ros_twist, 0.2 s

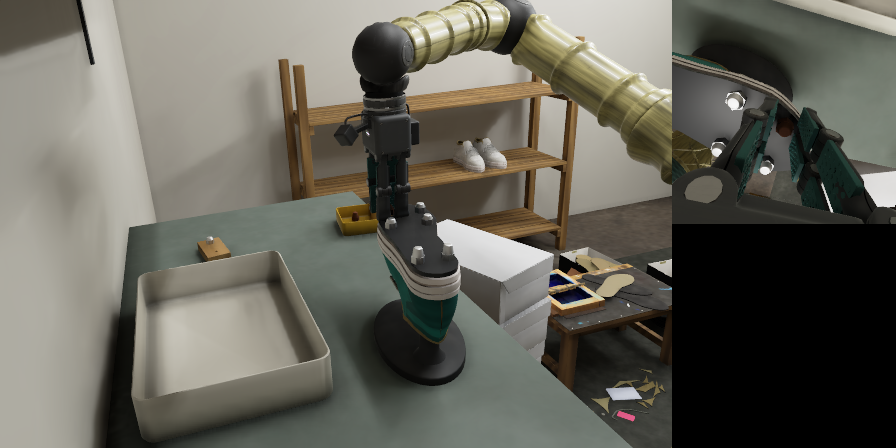R 590 -207 204, -1 -1 -100, 32 -95 1, 25. Base. Camera 581 648 517, 10 -92 -37, -99 -8 -7

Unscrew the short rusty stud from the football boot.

twist: {linear: {x: 0.002, y: 0.000, z: 0.000}, angular: {x: 0.01, y: 0.01, z: -1.94}}
gripper: {position: 0.025}
cmd_vel: {linear: {x: 0.000, y: 0.000}, angular: {z: 0.00}}
